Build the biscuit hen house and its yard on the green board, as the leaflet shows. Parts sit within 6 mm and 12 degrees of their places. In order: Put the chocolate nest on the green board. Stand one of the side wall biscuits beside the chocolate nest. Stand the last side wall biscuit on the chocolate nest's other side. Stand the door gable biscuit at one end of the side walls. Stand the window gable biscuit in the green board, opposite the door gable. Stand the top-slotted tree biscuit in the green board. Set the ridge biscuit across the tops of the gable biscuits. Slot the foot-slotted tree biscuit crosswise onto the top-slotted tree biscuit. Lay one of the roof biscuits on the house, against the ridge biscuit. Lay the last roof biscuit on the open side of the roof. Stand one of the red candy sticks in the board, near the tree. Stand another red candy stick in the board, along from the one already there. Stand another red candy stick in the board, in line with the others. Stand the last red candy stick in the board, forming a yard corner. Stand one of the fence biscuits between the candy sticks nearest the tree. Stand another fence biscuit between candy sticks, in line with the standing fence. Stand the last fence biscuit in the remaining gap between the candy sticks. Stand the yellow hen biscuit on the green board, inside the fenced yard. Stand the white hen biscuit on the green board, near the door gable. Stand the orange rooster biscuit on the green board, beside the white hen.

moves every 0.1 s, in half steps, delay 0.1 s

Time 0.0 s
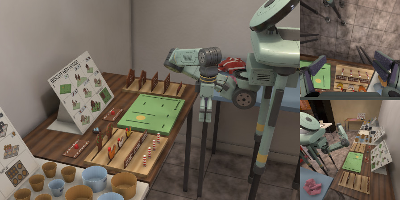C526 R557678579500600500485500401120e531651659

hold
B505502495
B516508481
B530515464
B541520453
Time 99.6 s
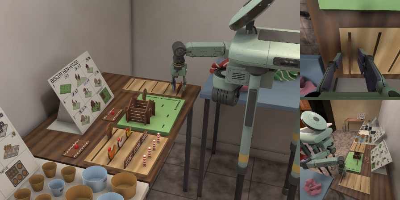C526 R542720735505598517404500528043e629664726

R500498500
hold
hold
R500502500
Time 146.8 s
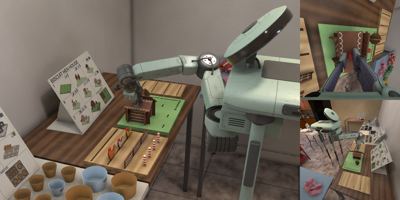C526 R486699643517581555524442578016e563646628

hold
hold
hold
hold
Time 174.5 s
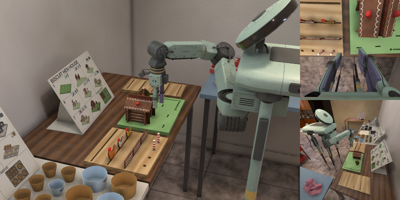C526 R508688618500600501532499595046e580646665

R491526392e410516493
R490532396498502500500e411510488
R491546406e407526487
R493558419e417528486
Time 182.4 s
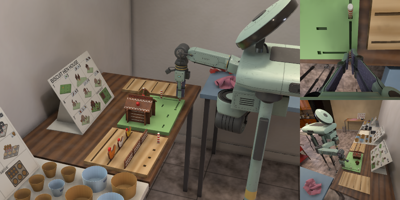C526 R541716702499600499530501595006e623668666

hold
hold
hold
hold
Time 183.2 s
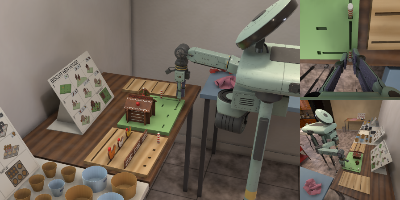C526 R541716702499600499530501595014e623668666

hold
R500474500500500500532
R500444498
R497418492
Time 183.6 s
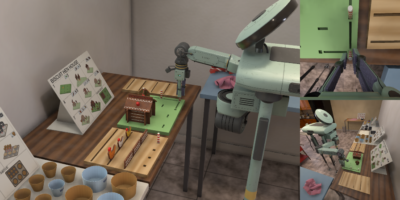C526 R541710702499600499530501596020e622665665

R494406481
R487408456500494500500
R480422431500486500500
R474448412498480498500
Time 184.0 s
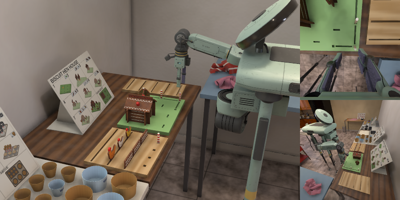C526 R539692693499600500525500597046e620656663

R469468400498476498500
R468486394500474500500
R468496392500476500500
R468500392498478500500
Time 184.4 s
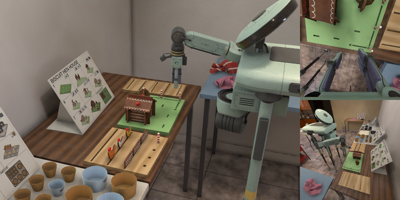C526 R532687671500600500507500600046e618652662

R468504392498478500500
R469508390498476500500
R467512389498476500500e454504517
R466516391498478500500e441516525
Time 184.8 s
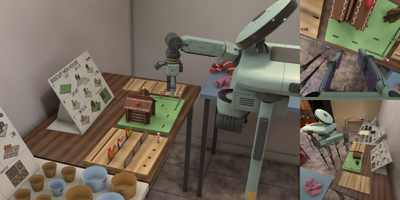C526 R525688648500600501490499600046e611650664

R468518394498478500500e435510521
R469520390498478500500
R468524392498478502500
R470526396498478502500
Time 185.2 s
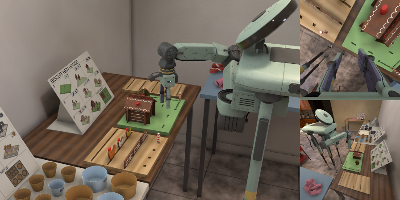C526 R519692627501600501476499597046e600650666

R472530398498478500500e402510509
R471536402498478500500e394520508
R472544410498478500500e403516501
R481550437500486502500e423530503
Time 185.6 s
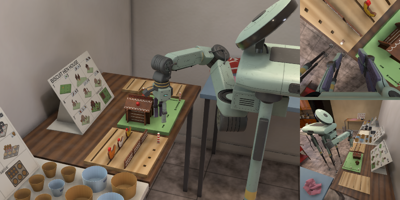C526 R512699606501600501461500592046e580650667

R490550465e448542510
R496534483
R499512494498500500500
hold
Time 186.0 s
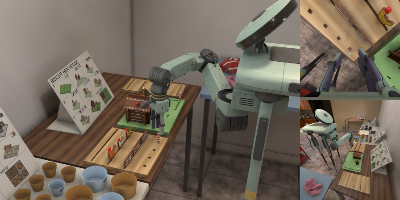C526 R511707599500600501457500590046e567655668

hold
R500524502
R500546500
R500548500
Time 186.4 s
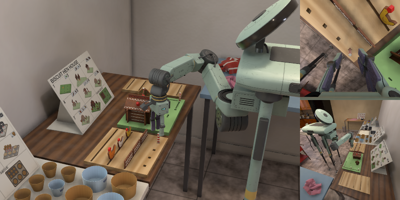C526 R510712599500600500457500590046e567657669

R500534500
R500516500
hold
R500500500
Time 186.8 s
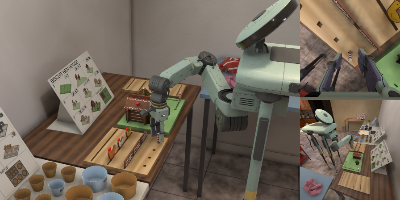C526 R510716599500600500457500590046e567659669

R500500500500500500462
hold
hold
hold
hold
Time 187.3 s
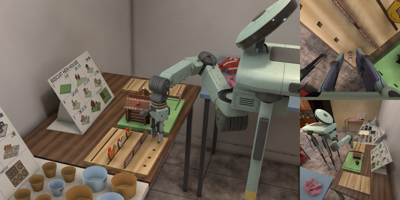C526 R510716599500600500457500590029e567659669

hold
hold
hold
hold
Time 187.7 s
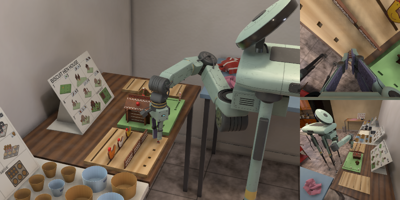C526 R510716599500600500457500590007e567659669

R500500500500500500497
hold
hold
hold
hold
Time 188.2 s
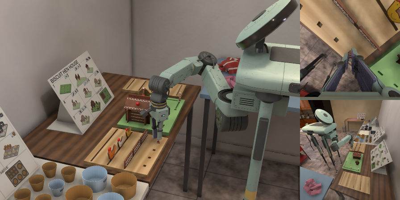C526 R510716599500600500457500590006e567659669

R502478502
R503458508
R512450538
R520456571500498500500
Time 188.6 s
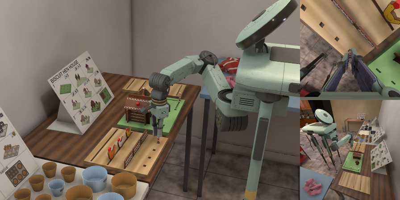C526 R511711600500600500457500590006e571657670

R527470594
R531486600
R530494604500498498500e600512502
R532496606e602498492
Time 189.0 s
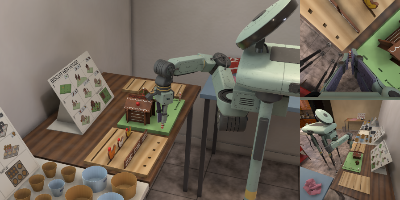C526 R517705621500600499456500590006e592663672

R532496604e595486483
R530496606502498500500e582496483
R532498606e573494480
R532498606e565488477
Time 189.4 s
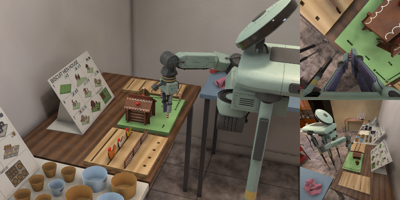C526 R524704643500600499455501589006e610662668

R532498606502498500500e550502484
R530502606e538510488
R528514602e534494484
R528526590e526494487
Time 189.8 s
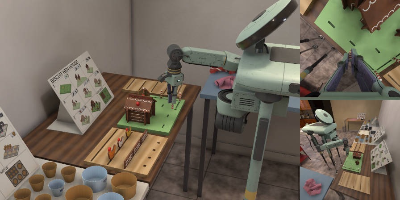C526 R531704666500600499454501589006e620661665

R519536561e517510496
R507540527502498500500
R501528508
hold
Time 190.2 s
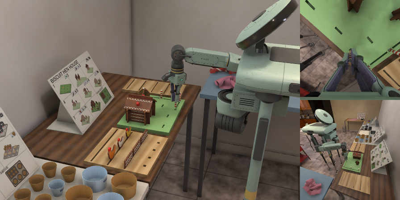C526 R534712677500600499453500588006e623664665

R500502500
hold
hold
hold
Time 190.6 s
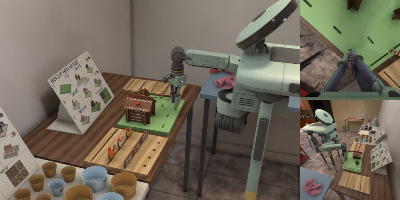C526 R534712677500600500453500588006e623664665

R498502500
R498504500498500498500
R498506500
R500504500
R500506500
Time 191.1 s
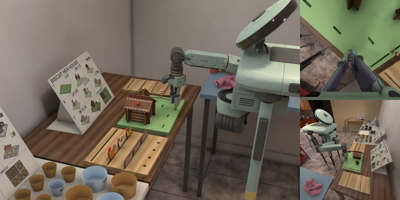C526 R534713677501600499453501588006e622665665

R500510500
R500512500
R500510500
R500510500
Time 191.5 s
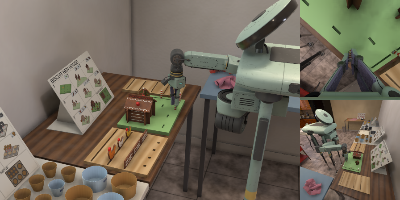C526 R534715677501600499453501588006e622665665

R500508500
hold
hold
R500502500500500500508
hold
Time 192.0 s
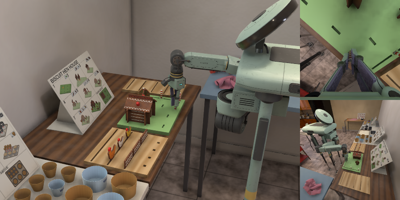C526 R534716677501600499453501588006e622666665

hold
hold
hold
hold
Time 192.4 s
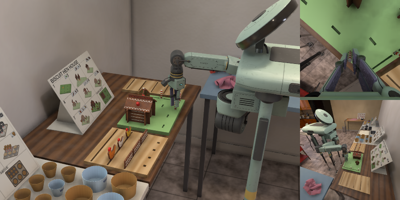C526 R534716677501600499453501588014e622666665

hold
R500476500500500500531
R500446498
R497422492
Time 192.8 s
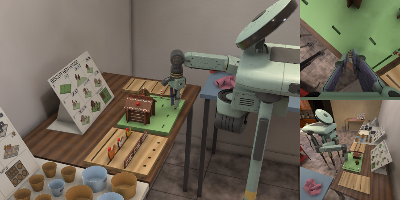C526 R534713677501600499453501588017e622663665

R490410483
R479412459500496498500
R469424436500490498500
R461448417502484496500
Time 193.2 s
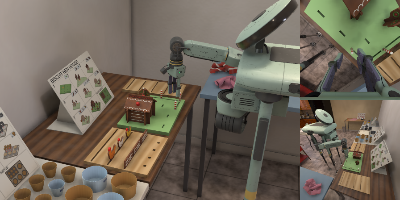C526 R532696673501600500452501588045e619656664

R457470406502480496500e445476508
R455486402502478496500e436490515
R455494404500480496500e428496516
R453498402500482496500e420492513
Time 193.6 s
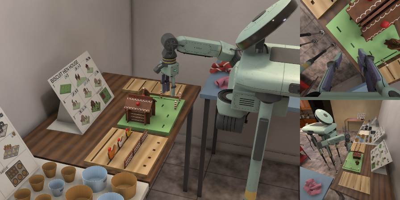C526 R521688651504600503439500579045e603650666

R453502402502482496500e414490508
R455504402502482498500e407498507
R455506402502482498500e405496499
R453510404502482498500e407482487
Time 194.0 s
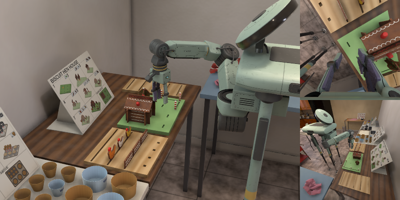C526 R511688630506600506429500570045e583648667

R453512404502482498500
R455512404502482498500
R455516402502482498500e390508475
R455518404502482498500e389518471
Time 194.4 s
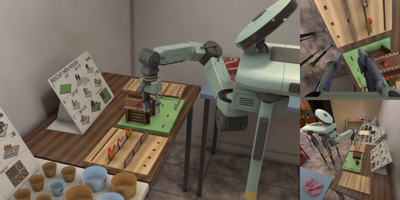C526 R501691608507599509420500560045e561644661

R453520404502482498500
R453520404502482500500
R455522404502482500500e395522447
R455526404502482500500e394532441
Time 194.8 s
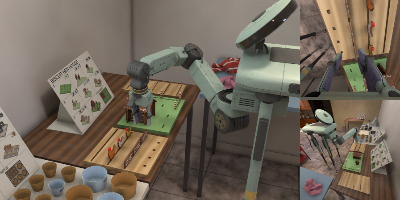C526 R491695587507599513412500548045e538646650

R454528408502482498500
R458534411504482500500
R461542419504484500500
R470548444500490502500
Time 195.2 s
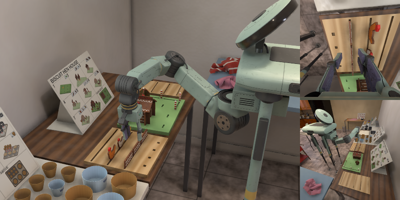C526 R482702568507598517407500536045e520649634

R482548468498496502500
R493532487
hold
hold
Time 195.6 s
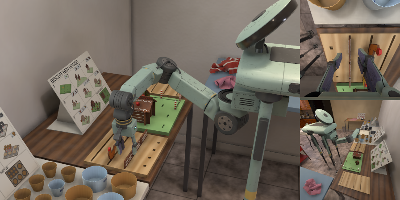C526 R479710561506598517406500533045e516652631

hold
hold
R500524500
R500546500
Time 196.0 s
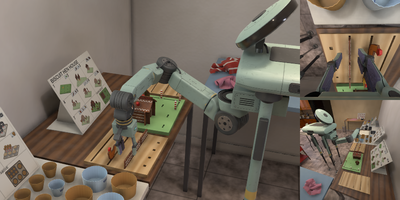C526 R479711561505599516406500533045e516653632

R500546500
R500534500
R500518500
R500506500
